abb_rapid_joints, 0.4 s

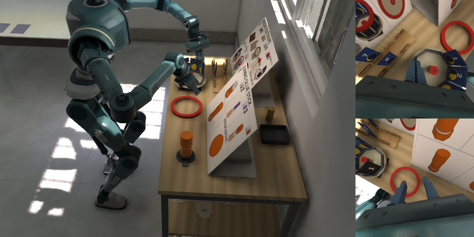R joints 65 60 -65 123 -110 73 23, 455 -181 160, 38 28 -88, 61 -79 1, 43. L joints 68 45 -75 106 -108 63 -2, 499 99 109, 29 -42 -86, -87 -49 -6, 2. Torso joints 387. Base. Camera 429 -1404 1087, -2 74 -67, 100 4 2
T_ROB_R: MoveAbsJ [65.4,59.7,-65.3,122.9,-109.9,73.0,22.9], vmax, fine, tool0;
T_ROB_R: g_MoveTo 42.8;
T_ROB_L: MoveAbsJ [67.6,44.6,-75.3,106.3,-107.8,62.6,-1.9], vmax, fine, tool0;
T_ROB_L: g_MoveTo 2.1;
Set_torso [387.0];
Set_base [0.0,0.0,0.0];

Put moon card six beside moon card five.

T_ROB_R: MoveAbsJ [65.4,59.6,-65.3,122.9,-110.0,73.1,22.9], vmax, fine, tool0;
T_ROB_L: MoveAbsJ [66.3,46.4,-75.6,113.8,-120.9,66.3,21.0], vmax, fine, tool0;
T_ROB_L: g_MoveTo 0.0;
